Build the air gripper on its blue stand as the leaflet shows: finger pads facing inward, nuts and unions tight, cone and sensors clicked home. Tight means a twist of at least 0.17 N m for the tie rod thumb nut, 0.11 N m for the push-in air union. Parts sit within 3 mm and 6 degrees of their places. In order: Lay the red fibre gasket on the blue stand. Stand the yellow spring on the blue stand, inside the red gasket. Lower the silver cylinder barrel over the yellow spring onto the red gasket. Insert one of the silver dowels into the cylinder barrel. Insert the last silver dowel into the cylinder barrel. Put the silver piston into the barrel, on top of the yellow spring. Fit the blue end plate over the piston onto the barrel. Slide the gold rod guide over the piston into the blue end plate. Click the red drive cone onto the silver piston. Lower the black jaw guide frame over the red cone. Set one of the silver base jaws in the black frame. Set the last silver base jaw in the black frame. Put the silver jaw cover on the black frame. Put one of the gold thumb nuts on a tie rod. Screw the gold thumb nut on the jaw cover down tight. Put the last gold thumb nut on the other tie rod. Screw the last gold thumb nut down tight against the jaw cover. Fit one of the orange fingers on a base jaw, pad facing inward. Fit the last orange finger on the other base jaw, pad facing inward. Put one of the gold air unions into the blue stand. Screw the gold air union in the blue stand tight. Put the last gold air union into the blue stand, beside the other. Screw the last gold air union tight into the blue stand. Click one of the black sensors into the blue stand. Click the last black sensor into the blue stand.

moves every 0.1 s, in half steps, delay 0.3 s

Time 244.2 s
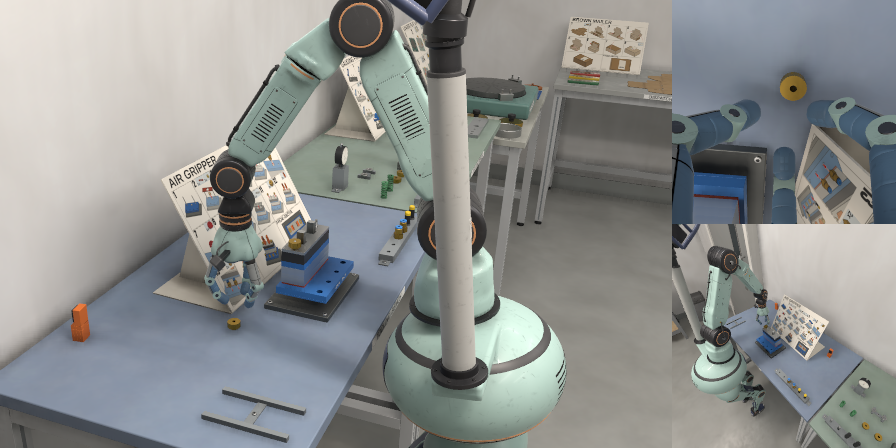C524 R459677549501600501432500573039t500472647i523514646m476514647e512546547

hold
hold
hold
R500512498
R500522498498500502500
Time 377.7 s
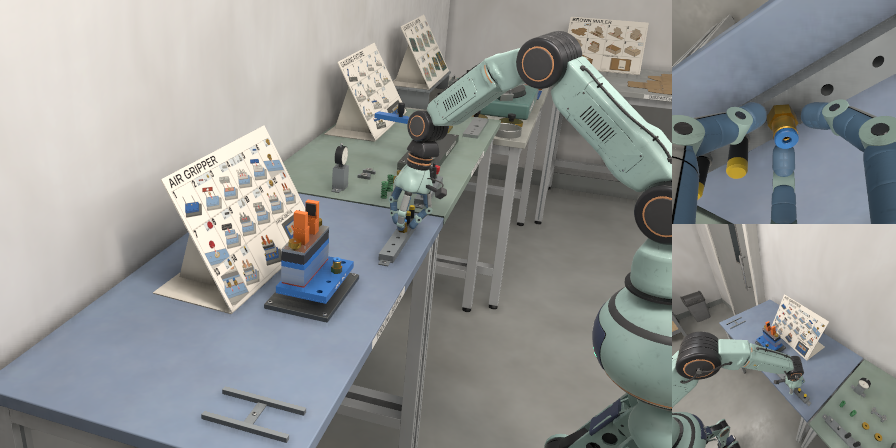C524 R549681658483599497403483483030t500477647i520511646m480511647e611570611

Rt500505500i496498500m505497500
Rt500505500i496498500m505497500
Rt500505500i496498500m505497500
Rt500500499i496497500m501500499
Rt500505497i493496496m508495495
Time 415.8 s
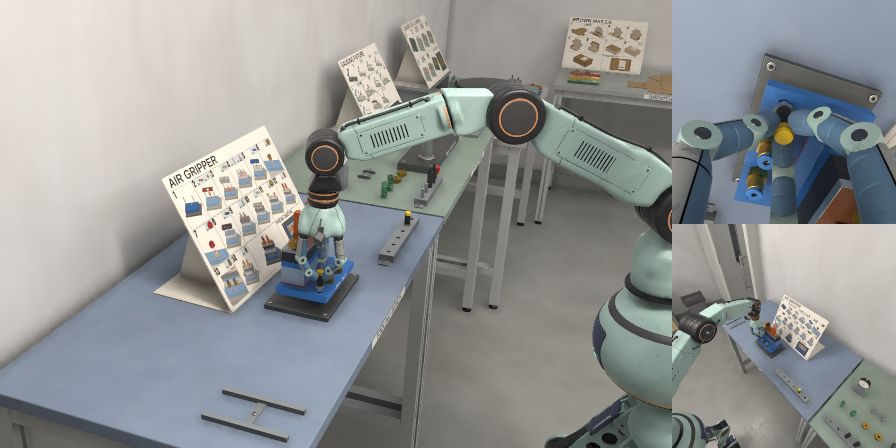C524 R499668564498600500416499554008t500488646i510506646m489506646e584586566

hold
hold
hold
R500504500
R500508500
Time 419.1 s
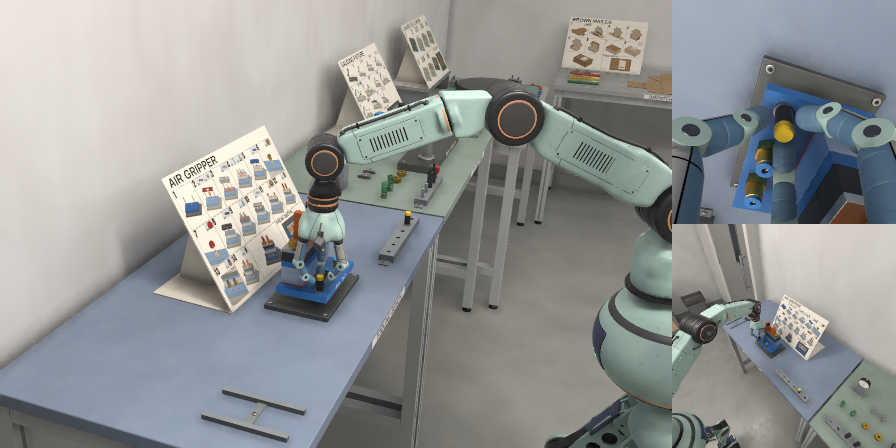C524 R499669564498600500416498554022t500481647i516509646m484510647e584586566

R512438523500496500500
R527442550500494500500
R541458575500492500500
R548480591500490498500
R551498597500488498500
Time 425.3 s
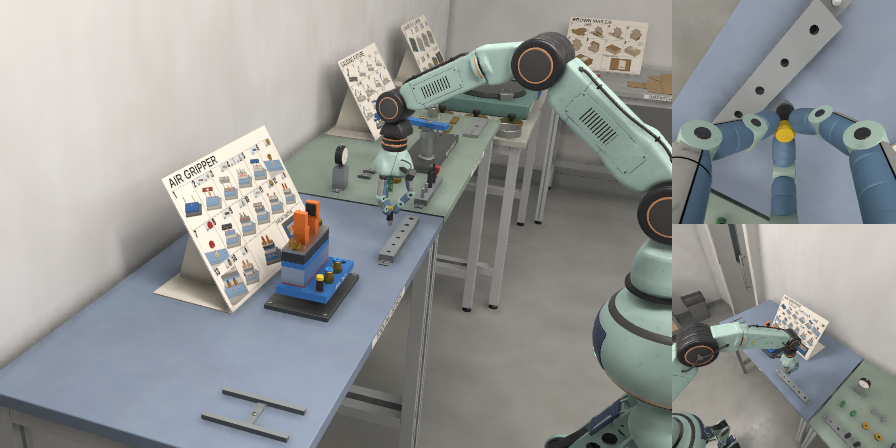C524 R538666642500600500401500515009t500488646i512506646m489506646e605569601

R448488411
R448490409i481491488
R448494409
R450498413500500502500
R461508430
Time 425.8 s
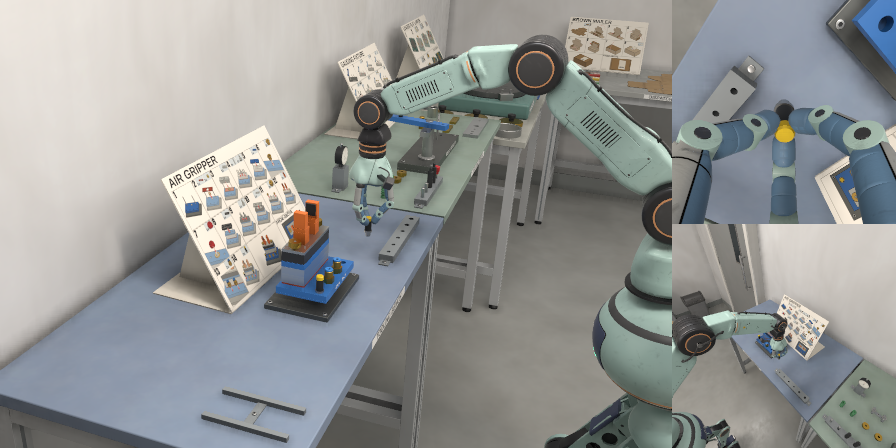C524 R524662618499600499401499515009t500488646i512506646m489506646e600569590

R473518450
R484520475
R495518492
R500510500
R500504502
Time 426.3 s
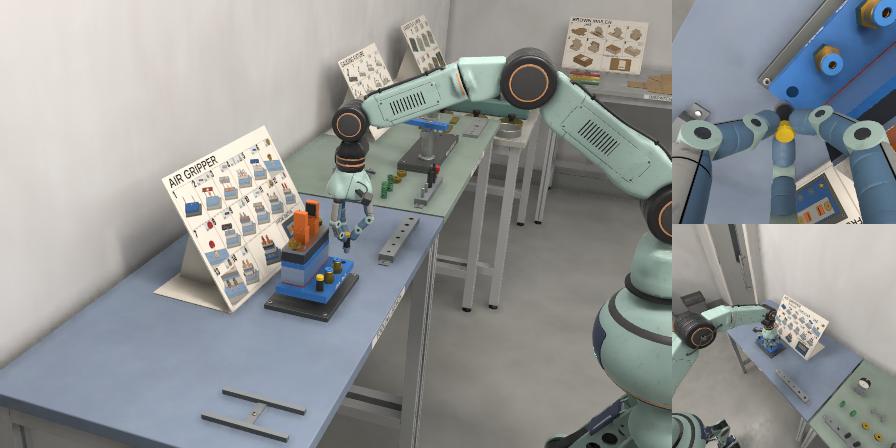C524 R512663597499600500401499515009t500488646i511506646m489506646e593574581

R500502502
hold
hold
R500500500
hold
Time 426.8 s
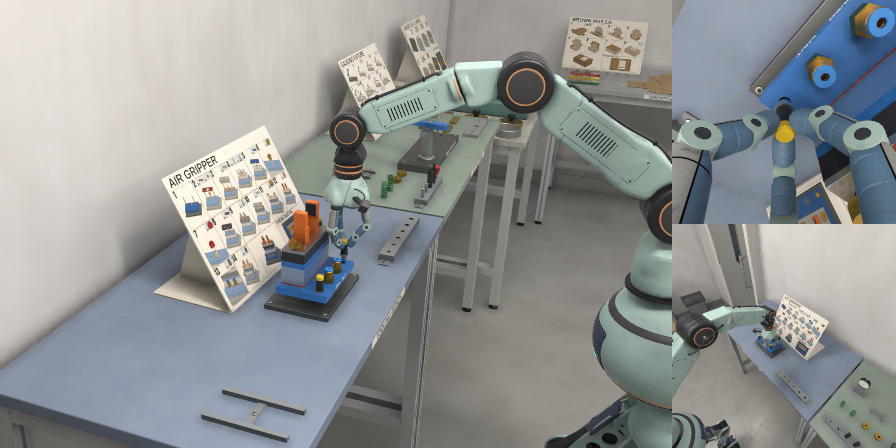C524 R511666596499600499401499515009t500488646i511506646m489506646e592575581

R500504500
R498508500500500502500
R498508500
R500506500
R500508500
R500510500
R500510500
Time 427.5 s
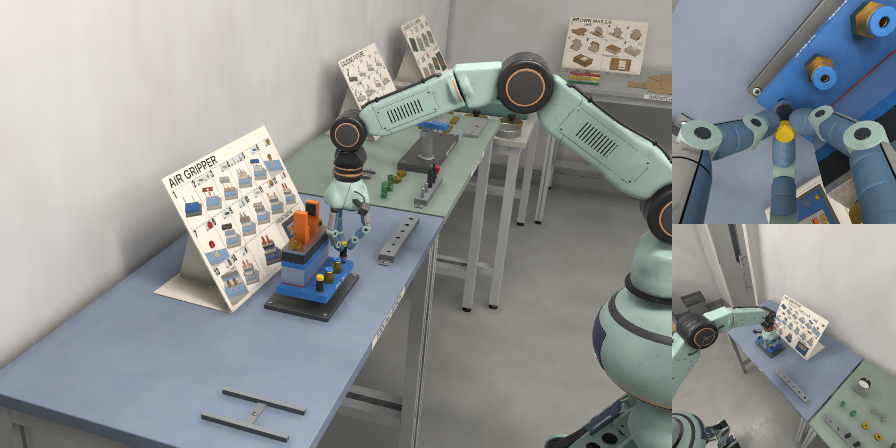C524 R511668597498600499401498515009t500488646i511506646m489506646e592576581

R500510500
hold
hold
hold
R500504500
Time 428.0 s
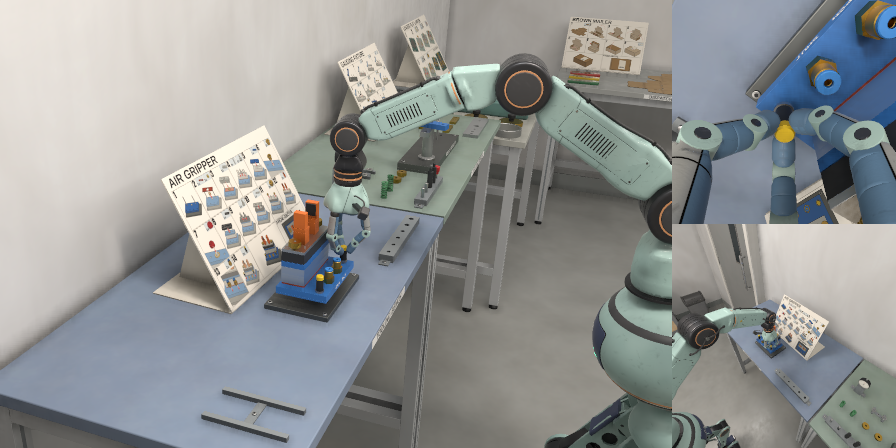C524 R511670597498600499401498515009t500488646i511506646m489506646e592576581

R500508500
R500512500
R502514498t500514493i480489487m520489487
R502516498t500516491i478488485m523488484
R500518500t500518490i476487483m525486482
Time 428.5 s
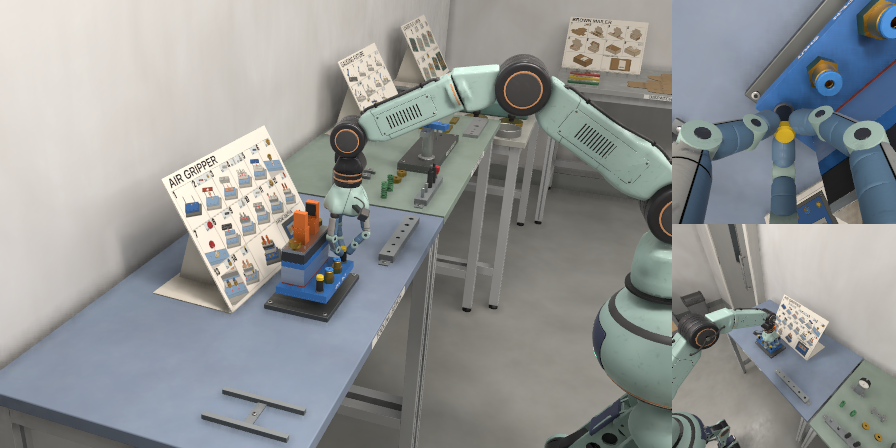C524 R511671597497600500401498515009t500488646i511506646m489506646e592577582

Rt500519489i475486482m526486481
hold
R500510498
R500506498
R500504498
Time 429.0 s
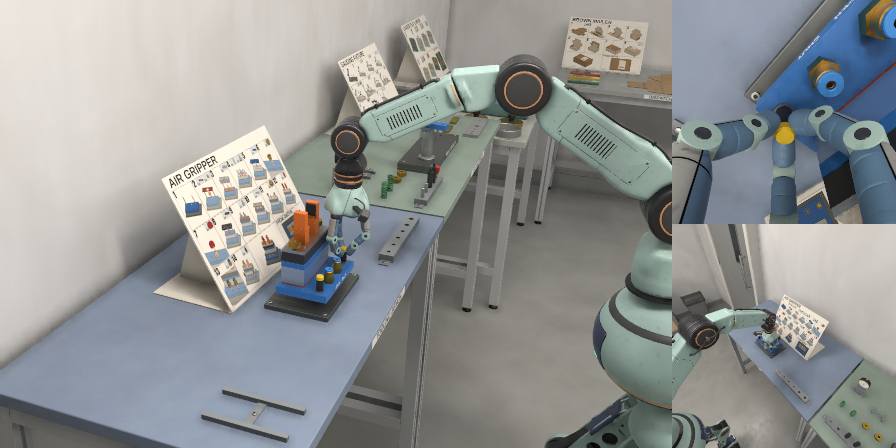C524 R511671597497600500401497515008t500489645i511506645m489506646e591577582

R500502498
hold
R500502498
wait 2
Rt500510495i486493492m514492492
Rt500501500i499500500m501500500
Rt500498500i502501500m498501500
Rt500496500i503502500m497502500
Rt500496499i503502499
hold
Rt500499500i501500500
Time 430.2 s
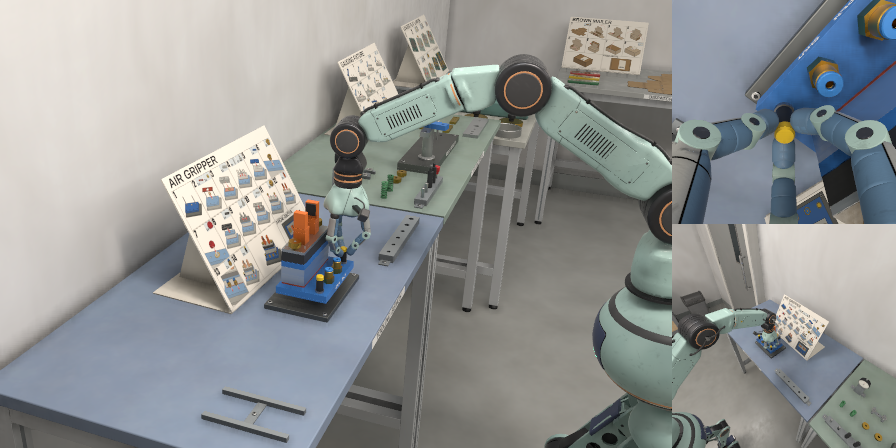C524 R511671597498600499401498515013t500486646i513507646m487507647e591577582

hold
R500494500t500499501i501500501m498501500
R500482500t500498501i501501501
R504464500i501501501m498501500
R508442497i501501500
R512424495500500498500t500488500i511506500m490506500
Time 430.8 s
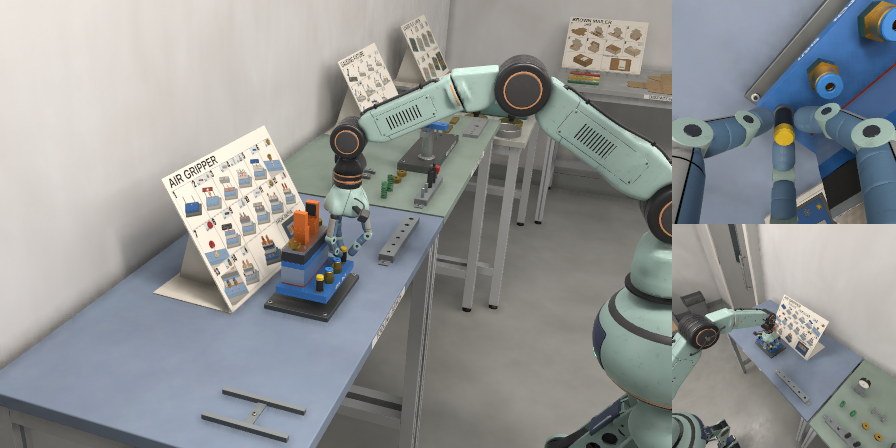C524 R511671596498600499401498515019t500483646i515509646m485508647e591577581

R518414493t500476500i521512500m480512500
R522408493t500474500i523513500m477514500
R523408490500498498500
R523412490t500492500
R522418493502500496500
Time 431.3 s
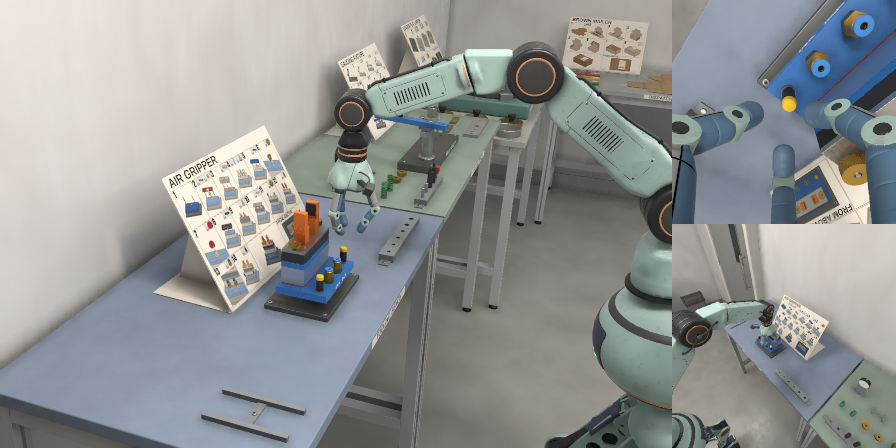C524 R514654596498600499401498515043t500470647i525514647m475514647e597569580

R516434493i502501500
R510456495m499500500
R506478498
R502492500
hold
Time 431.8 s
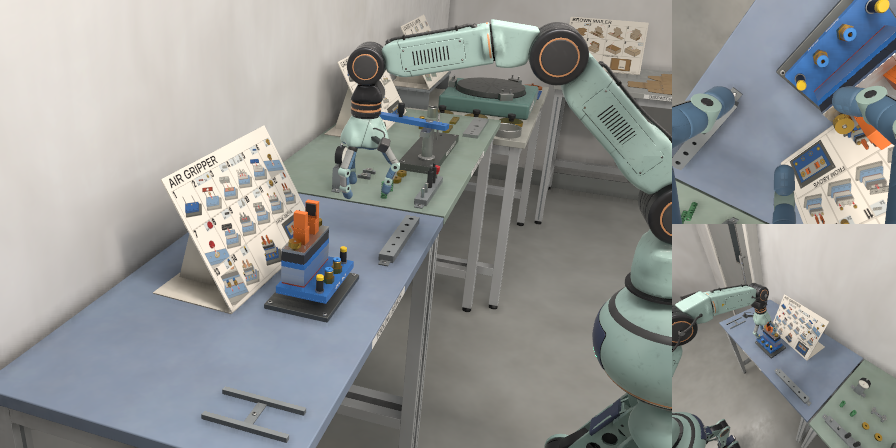C524 R520632593500600500401500514079t500452647i541523646m459524647e605561578

hold
hold
hold
hold
hold
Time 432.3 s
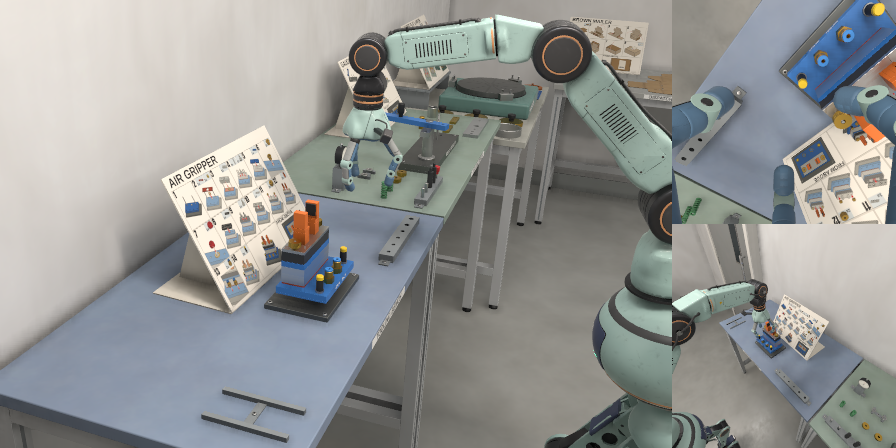C524 R521629593500600500401500514080t500452647i542524646m459524647e605560578

hold
hold
hold
hold
hold
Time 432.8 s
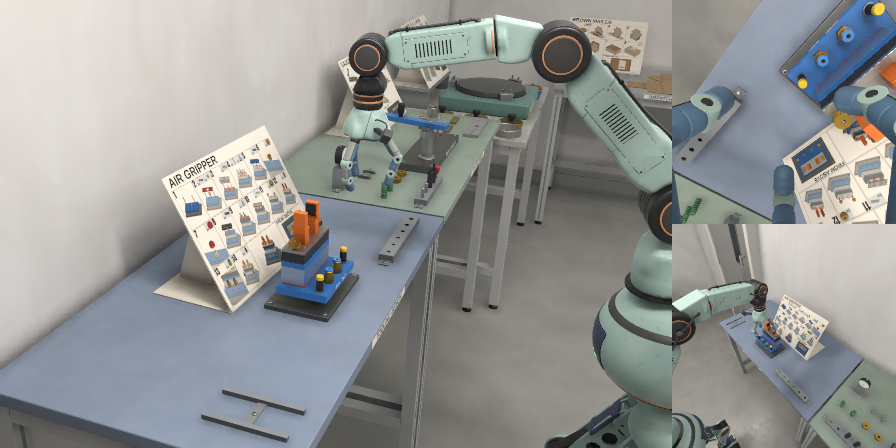C524 R521629593500600500401500514080t500452647i542524646m459524647e605560578

done
